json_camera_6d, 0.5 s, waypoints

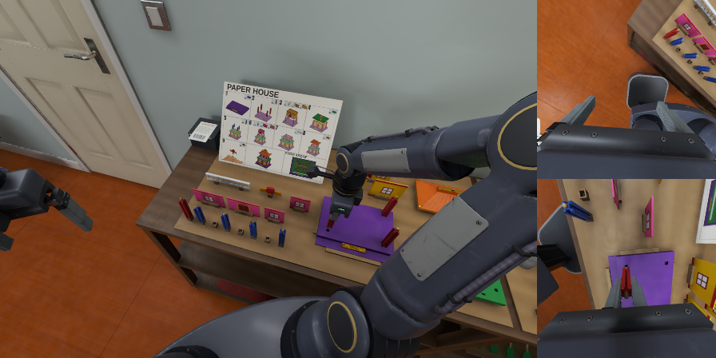R 188 97 686, 0 63 78, 29 -74 60, 15. L -367 88 398, 0 63 78, 96 -22 18, 110. Base. Camera 726, 0 -63 -78
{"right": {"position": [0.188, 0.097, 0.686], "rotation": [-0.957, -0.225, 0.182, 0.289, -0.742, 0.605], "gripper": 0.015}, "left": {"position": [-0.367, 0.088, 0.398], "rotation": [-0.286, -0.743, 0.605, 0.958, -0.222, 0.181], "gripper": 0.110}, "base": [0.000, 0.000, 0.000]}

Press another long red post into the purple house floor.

{"right": {"position": [0.188, 0.102, 0.692], "rotation": [-0.957, -0.224, 0.183, 0.289, -0.742, 0.605], "gripper": 0.000}, "left": {"position": [-0.367, 0.088, 0.398], "rotation": [-0.286, -0.744, 0.604, 0.958, -0.222, 0.181], "gripper": 0.110}, "base": [0.000, 0.000, 0.000]}
